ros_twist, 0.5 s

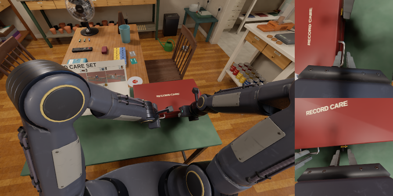R 376 -256 68, 35 15 -92, 0 -99 -16, 24. L 376 -116 67, 33 -34 -88, -94 0 -35, 15. Base. Head -9 52. Camera 47 -13 674, 61 -9 -78, -15 -99 0

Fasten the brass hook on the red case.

right_twist: {linear: {x: -0.056, y: -0.055, z: 0.124}, angular: {x: 0.00, y: 0.00, z: 0.00}}
right_gripper: {position: 0.045}
left_twist: {linear: {x: -0.056, y: 0.055, z: 0.125}, angular: {x: 0.01, y: 0.00, z: 0.00}}
left_gripper: {position: 0.043}
cmd_vel: {linear: {x: 0.000, y: 0.000}, angular: {z: 0.000}}
head: {pan: 0.00, tilt: 0.00}
